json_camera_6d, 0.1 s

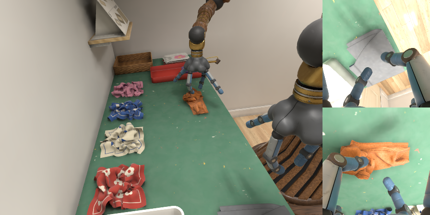R 191 -103 1167, 7 88 48, -67 39 -63, 53, tips 0 -37 179, 146 0 158, 0 36 179, -146 0 158. L 301 131 502, 10 84 52, 94 -25 21, 35, tips 0 27 179, 146 0 157, 0 -27 179, -146 0 158. Base. Camera 644, -10 -84 -52
{"right": {"position": [0.191, -0.103, 1.167], "rotation": [0.743, 0.275, -0.610, -0.666, 0.394, -0.634], "gripper": 0.053, "thumb": [0.000, -0.037, 0.179], "index": [0.146, 0.000, 0.158], "middle": [0.000, 0.036, 0.179], "ring": [-0.146, 0.000, 0.158]}, "left": {"position": [0.301, 0.131, 0.502], "rotation": [-0.311, -0.474, 0.824, 0.945, -0.248, 0.214], "gripper": 0.035, "thumb": [0.000, 0.027, 0.179], "index": [0.146, 0.000, 0.157], "middle": [0.000, -0.027, 0.179], "ring": [-0.146, 0.000, 0.158]}, "base": [0.000, 0.000, 0.000]}

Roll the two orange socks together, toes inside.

{"right": {"position": [0.192, -0.092, 1.153], "rotation": [0.646, 0.350, -0.679, -0.761, 0.368, -0.534], "gripper": 0.054, "thumb": [0.000, -0.037, 0.179], "index": [0.147, 0.000, 0.156], "middle": [0.000, 0.037, 0.179], "ring": [-0.146, 0.000, 0.157]}, "left": {"position": [0.301, 0.131, 0.502], "rotation": [-0.311, -0.474, 0.824, 0.945, -0.248, 0.214], "gripper": 0.035, "thumb": [0.000, 0.027, 0.179], "index": [0.146, 0.000, 0.158], "middle": [0.000, -0.027, 0.179], "ring": [-0.146, 0.000, 0.158]}, "base": [0.000, 0.000, 0.000]}
